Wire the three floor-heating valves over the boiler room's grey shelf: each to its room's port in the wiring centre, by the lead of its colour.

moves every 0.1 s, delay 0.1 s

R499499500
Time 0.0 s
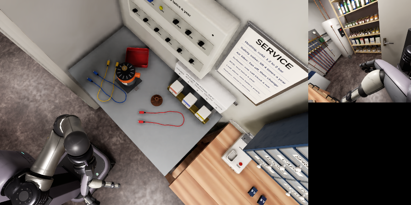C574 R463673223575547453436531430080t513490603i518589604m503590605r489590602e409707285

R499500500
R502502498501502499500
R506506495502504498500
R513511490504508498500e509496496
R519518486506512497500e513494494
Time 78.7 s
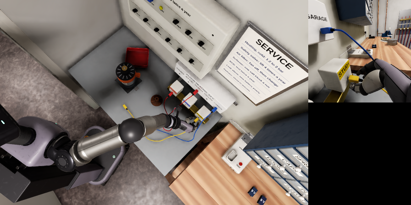C574 R556769300564557551562499422013t512521605i513558606m505536562r492534555e480684275

R499500499503493497500
R498500499503495498500
R499500499502496498500
R499500499501497499500
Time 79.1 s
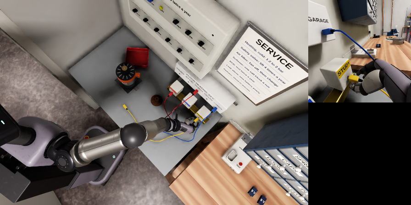C574 R556769300562553557567500426013t512521605i513558606m505536562r492534555e481684271

hold
hold
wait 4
R498498501
hold
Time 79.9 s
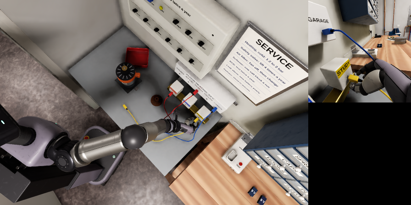C574 R556770300562553558569500427013t512521605i513558606m505536562r492534555e481684270

hold
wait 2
R498500499t500503499i500496499
R497501498t501508498i501492498m500500499r500500498
Rt500505500i500495500m500500501r499500500
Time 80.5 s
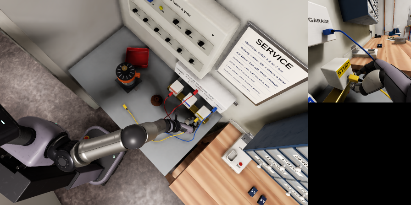C574 R555770300562553558569500427009t512524604i513555605m505536562r492534555e481684270

Rr500500501
Rt500501501i500498501r500500501
Rt500503500i500496500
Rt500504500i501495500
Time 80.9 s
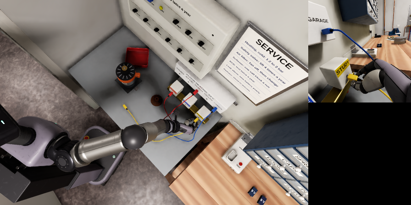C574 R555770299562553558569500427005t513527605i513552606m505536563r492534556e481684270

Rt500502499i500498499
Rt501506498i501494498m500500499r500500499
Rt501510497i502490496m500500497r500500497
Rt501511496i502489496
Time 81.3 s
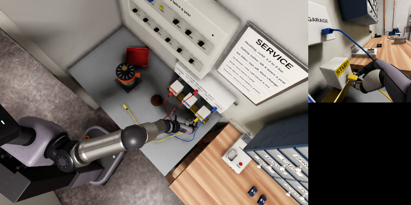C574 R555770299562553558569500427003t513528604i513550605m505536562r492534554e481684270

R499499500m500500497
Rm500500497r500500498
Rr500500498
Rt501510497m500500497r500500498
hold
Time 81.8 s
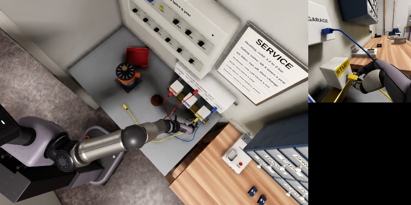C574 R555770299562553558569500427002t513528604i513550605m506536557r492534551e481685270

Rm500500497r500500498
hold
R499498502500501499500t502521492i503480491m500501498r500501498
R499497504500505499500t505533483i507468481
R499496507500508499500t506539476i508462473r500501499
R500496510500510500500m500500499r500501499e495501519
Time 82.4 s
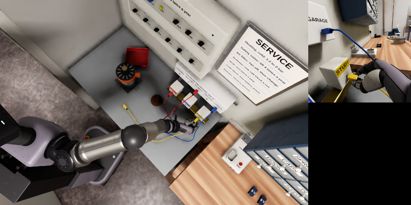C574 R555770299563553556567500425001t512530604i515550605m506537554r492535548e481685272

R501498511500510500500t507538475e495504521
R502499512501510500500t508538475i509461472r500501499
R503500513501508500500
R504500512500506500500
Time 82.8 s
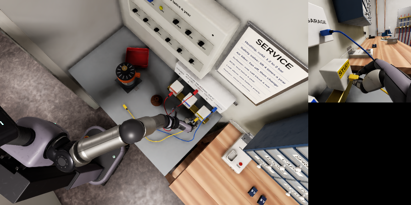C574 R555769301569553549558500418000t510532603i513551605m506537553r492536547e479686278

R505500512500504500500
hold
Rt509534478m500501499
hold
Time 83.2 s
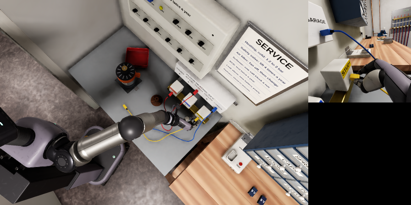C574 R556769302572553545553500415000t509536601i513555606m506537553r492536547e479686280

hold
R502500506
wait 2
R503499506
R504498506500498500500
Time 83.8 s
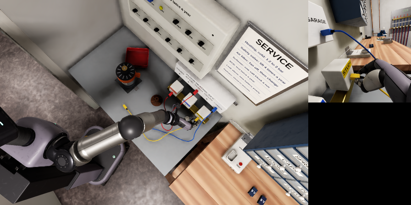C574 R556769303572553545553500415000t509537601i513556606m506538552r492536547e479686280

hold
R504499507
hold
hold
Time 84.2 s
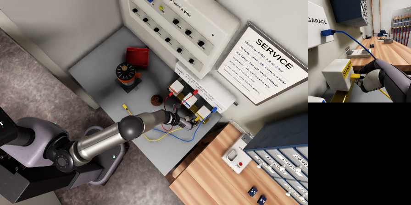C574 R556769303571553546554500416000t508537601i513556606m506538552r492536547e479686280

hold
R504500507500500499500
R504500508500501499500
hold
R505500508500502500500
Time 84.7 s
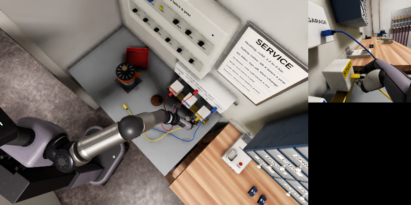C574 R556769303572553545553500415000t508538601i513556606m506538552r492536547e479687280

R505500508
hold
hold
hold
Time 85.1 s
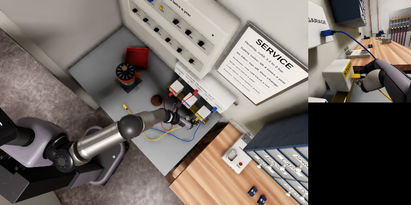C574 R556769303573553543551500414000t508538601i513556606m506538552r492536547e479687281

R501500503t510527482i510457473
R498499500t509524487i508460478
R499499498t507515493i506468486m500499502r500499501
R500499497t505497501i502487496m500499505r500498505
R500499497t504484503i500503499m500499508r500498506
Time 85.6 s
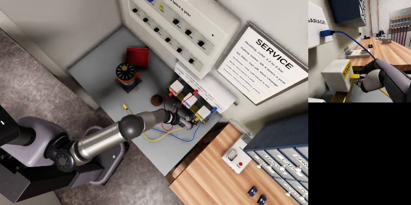C574 R556769302573553544551500414000t509534602i513554606m506537554r492535549e479686280

R500498496t504483503i500506500m500499505r500499505
R493493491t503484502i499508500m500500502r500500506
R485487485500499500500t501493500i500505500m500500502r500500505
R476483477500493500500t500499500i500501500m500500503r500500503
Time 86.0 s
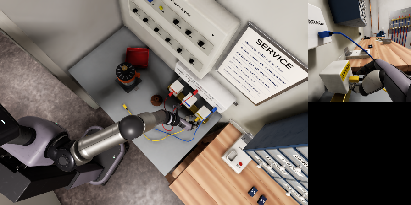C574 R555767300573553544552500415019t513517605i513561605m506537559r492534556e478683278

R468481473500486500500r500500499
R462483471500480500500
R459487471500477500500
R458492474500475500500
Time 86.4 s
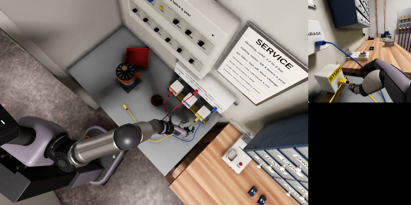C574 R544762291563553556566499425017t513518605i513560605m506536562r492534555e477673266

R458496478500475500500
R459499483500474501500
R460500486500474501500
R461502489500474501500
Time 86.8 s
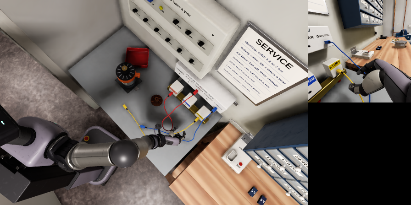C574 R531761285545554571585500447017t513518605i513560605m506536562r492534555e475669253

R463503492499474500500e498497490
R465504494499474500500e500499501
R467504496499474500500e501501504
R469505498500474500500e503504500
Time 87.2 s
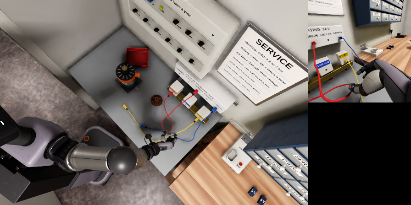C574 R519762283523554581596499473017t513518605i513560605m506536562r492534555e474668251

R470505499500474500500e504507497
R472506500499474500500
R473507502499474500500
R475508504499474500500
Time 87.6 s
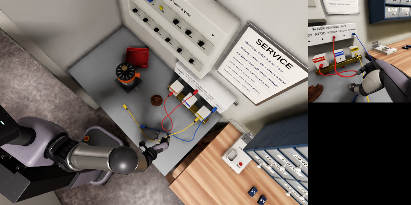C574 R509764283499555584600499501017t513518605i513560605m506536562r492534555e476670251

R477509505499474500500
R480510507499474500500
R482511509499475500500
R485512511500475500500
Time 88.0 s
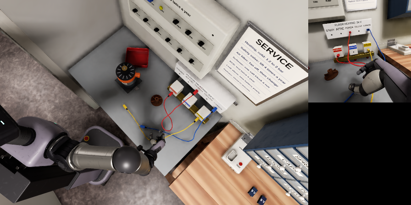C574 R502768284476556580596500529017t513518605i513560605m506536562r492534555e478674251

R487512512500475500500
R490513513500474500500
R492513514499474499500
R493513513499474499500
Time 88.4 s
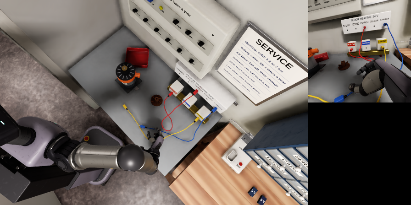C574 R497772288454556569583499555017t513518605i513560605m506536562r492534555e481679253

R493513513499475499500
R492513511499475500500
R492513510499475500500e507520509
R492513509499475499500
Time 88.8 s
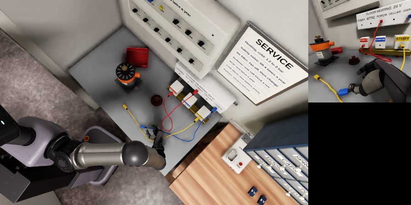C574 R495776291437556553564500577017t513518605i513560605m506536562r492534555e483685257

R493513509500475499500
R493512508500477499500
R493510507500479500500
R494508505499482499500
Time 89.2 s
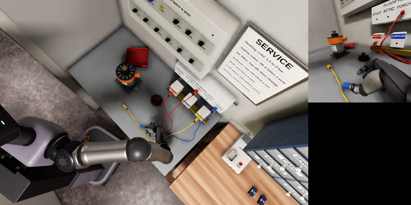C574 R492781293426557535542499591017t513518605i513560605m506536562r492534555e485692261

R495507504500485499500
R495507503500489499500
R494507503
R495505501500497500500
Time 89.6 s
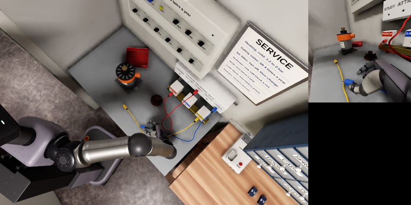C574 R491783294422558524529499596017t513518605i513560605m506536562r492534555e485695264

hold
hold
hold
R494504502
R489509503t500504500i500496500
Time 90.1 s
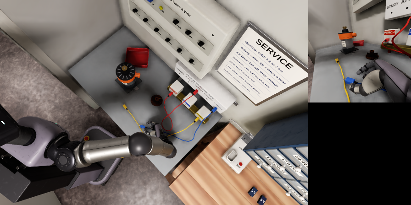C574 R490784294421557523528499596017t513518605i513560605m506536562r492534555e486696265

R488512504t500505499i500495499
R491511503t500504500i500497500
R495507502t500505500i500495500
R497504501
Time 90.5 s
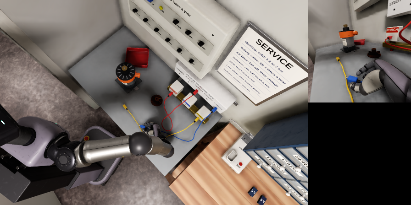C574 R487788295421557523528499596011t513523604i513557605m506536562r492534555e486698265

R498502500t500504500i500495500
Rt500505500i501495500
Rt500505500i501495500
Rt499501500i500496500
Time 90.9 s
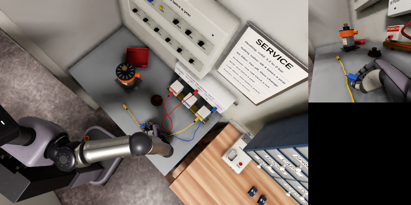C574 R487788295422558523528499596004t513527605i513551606m506537562r492534555e486699265

R499498500499500501500t500507498i501492498
R499493500t501515495i502485495m500500498r500500498
R500483500t501520493i503481492m500500497e498486498
R501474500t501514496i502486495r500500497e496477495
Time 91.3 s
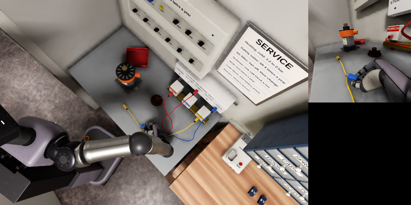C574 R487787295421558523528500596002t513528605i513550606m506537561r492534554e486697266

R501473499t501509497i502491497m500500497e496478497
R501478499r500500498
R500486500m500500497r500500498
Rr500500498
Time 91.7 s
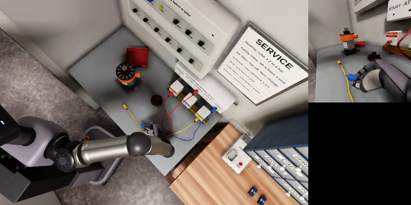C574 R488780295421557523528500596003t513528605i514550606m506537558r492534552e484691265

hold
Rm500500498r500501498
hold
hold
R500496499501505500500m500501498r500501499
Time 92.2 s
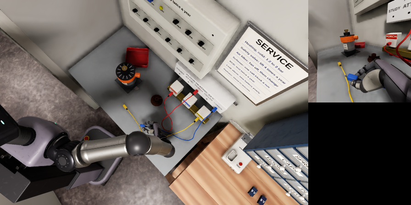C574 R488779295421557523528500596003t513528605i514550606m506537555r492535549e484690265

R500493498501510499500
R501490495502517499500
R502487494503521499500
R504486492503524499500
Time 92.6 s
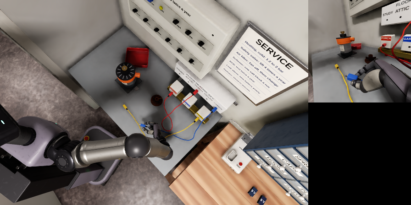C574 R488776294426557535542498591003t513528605i514550606m506538553r492536548e483686261

R505486491504525499500
R506487489503525499500
R507487489503525499500e494486477
R508488488503526498500
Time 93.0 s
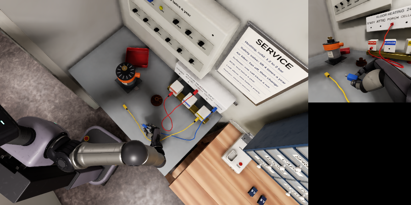C574 R491772292440556556565494576003t513528605i514550606m506538553r492536548e482681255

R508488488503526498500
R509487488502526498500
R510487487501525498500
R511487487501525498500
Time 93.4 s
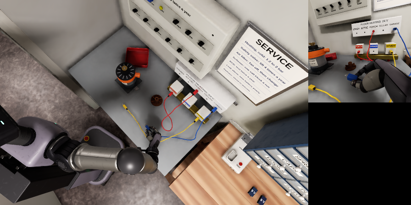C574 R495768288460556573584491554003t513528605i514550606m506538553r492536548e479676249

R511487486501526498500
R513487486501526498500
R514486486500526498500
R517486488499526498500e492486507
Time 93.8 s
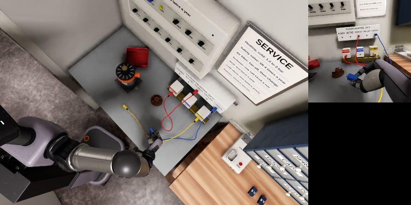C574 R500764284484556581595488527003t513528605i514550606m506538553r492536548e476672247

R519485489499526499500e491486513
R522485492499526499500
R525486496498525500500
R528487501498525501500e489485515
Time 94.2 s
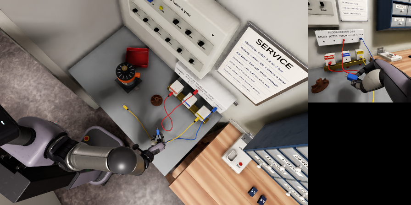C574 R508759281508557582599488499003t513528605i514550606m506538553r492536548e473667251

R530488507498526501500e490486527
R533490514497526502500e490489532
R534493521497526502500t501511497i501490496e491491534
R535496527497526503500t501510498i501491497e491495536
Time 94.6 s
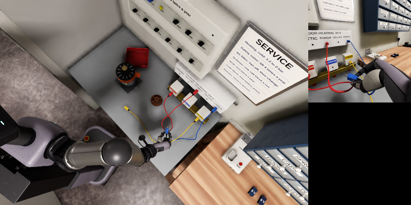C574 R519756284529560575595489472003t513528605i514550606m506538553r492536548e470663260

R535499532497526504500t501512497i501489496r500501499
R533503537498525506500t501513496i502487496
R528507542499524506500t501515495i502485495
R518514544499523506500t502516494i503484494
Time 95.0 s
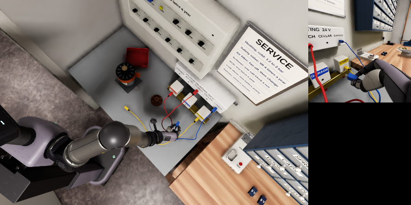C574 R531757294545564563584493447003t513529605i513550606m506538553r492536547e467663274

R508519544500521506500t502518494i503482493
R499523540500519506500t502516494i503484493
R495523536501516505500t501510497i501488496m500500499
R497520530501513504500t500509498i500490497
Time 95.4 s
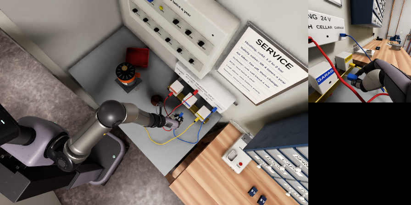C574 R534764307553567552571497430002t513529605i514550606m506538553r492536547e462670292

R500516525501510503500t501509497i500491497m499500500
R504511519t501510497i501490497m500500501
R505506513500503501500
R503502508
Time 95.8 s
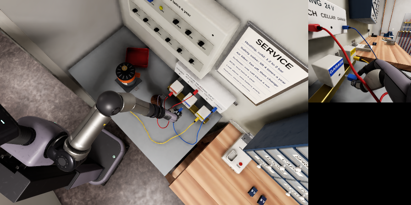C574 R535769314556568547565500424003t512528605i513550606m506538553r492536547e460676300

hold
hold
R499499500
hold
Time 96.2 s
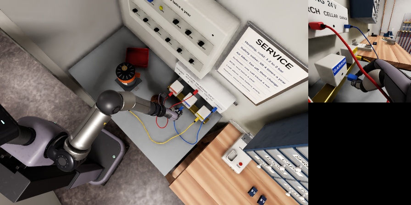C574 R535769315556568547565500424003t512528605i513550606m506538553r492536547e460677301

hold
hold
hold
hold
R501498501499501501500e496502505
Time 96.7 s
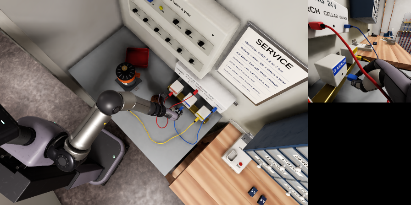C574 R535769315556568547565500424003t512528605i513550606m506538553r492536547e460677301

R503497503499502501500
R504497505499502501500
R504498505
R504499505
